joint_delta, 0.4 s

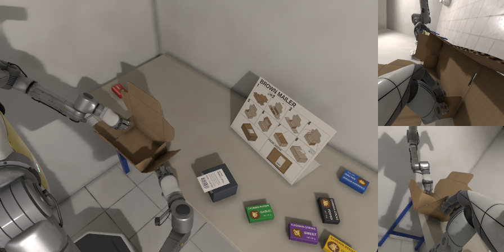R joints 2 35 -30 87 -62 44 80, 473 -120 906, 21 57 -80, 27 75 60, 84, tips 10 1 134, 25 101 135, 6 101 135, -11 101 131. L joints 18 66 -67 104 -9 -2 9, 524 272 898, 62 -1 -78, -6 100 -6, 0, tips 16 -33 133, 23 -46 133, 6 -46 132, -11 -52 131. Torso joints 902. Base. Camera 192 -644 1890, 43 53 -73, 77 -64 -1

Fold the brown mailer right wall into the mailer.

R637529428451497628535501t500500500i500500500m500500500r500500500 L502498496493503507500500t502464484i493521486m498509495r500500500 B500500500
